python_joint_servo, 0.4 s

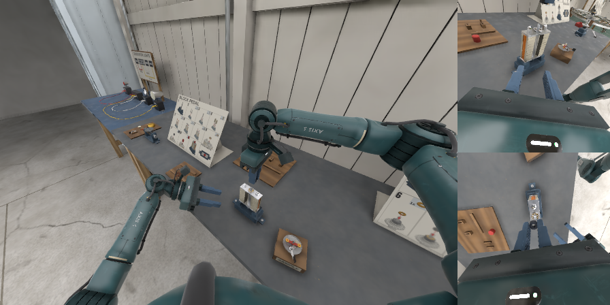R joints 88 39 -85 105 -90 94 -158, 441 -142 190, 0 0 -100, -70 71 0, 16. L joints 24 7 -18 83 -98 85 -75, 452 -20 92, -12 -93 -33, -99 14 -2, 40. Torso joints 448. Base. Camera 115 -12 550, 79 -11 -60, -14 -99 0
right.servo_j([1.540, 0.678, -1.484, 1.841, -1.577, 1.644, -2.759])
right.gripper.move(0.016)
left.servo_j([0.422, 0.115, -0.316, 1.443, -1.709, 1.489, -1.310])
left.gripper.move(0.040)
torso.move(0.448)
base.move(0.000, 0.000, 0.000)

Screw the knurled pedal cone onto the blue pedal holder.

right.servo_j([1.498, 0.671, -1.508, 1.829, -1.621, 1.604, -2.775])
right.gripper.move(0.000)
left.servo_j([0.420, 0.116, -0.316, 1.444, -1.710, 1.489, -1.309])
